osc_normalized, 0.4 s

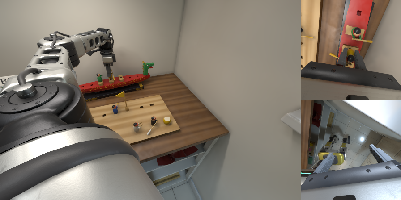R 280 -210 404, 0 0 -100, 30 -95 0, 110. L 290 719 128, -12 3 -99, 29 96 0, 23. Base. Head 52 42. Camera 92 66 480, 46 59 -66, 78 -62 0

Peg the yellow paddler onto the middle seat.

[0.000, 0.000, 0.000, 0.000, 0.000, 0.000, -1.00, 0.000, 0.001, -0.061, 0.000, 0.000, 0.000, 0.99, 0.000, 0.000, 0.000, 0.000, 0.000]
